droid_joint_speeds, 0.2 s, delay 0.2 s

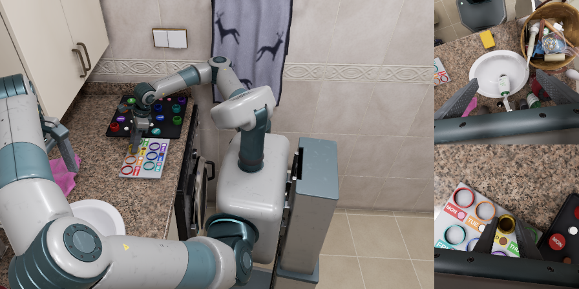R joints 89 67 -87 117 -96 73 19, 585 -332 922, 28 18 -94, 54 -84 0, 38. L joints 153 35 -118 96 -41 99 -128, 476 217 1300, 0 0 -100, 0 100 0, 128. Torso joints 647. Base. Camera -9 654 1918, 17 -72 -67, -98 -22 -1

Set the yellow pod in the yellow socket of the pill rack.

[0.00, 0.00, 0.00, 0.01, -0.01, 0.00, 0.01, 0.75, 0.00, 0.00, 0.00, -0.01, 0.00, 0.00, 0.00, 0.00, -0.001, 0.000, 0.000, 0.00]
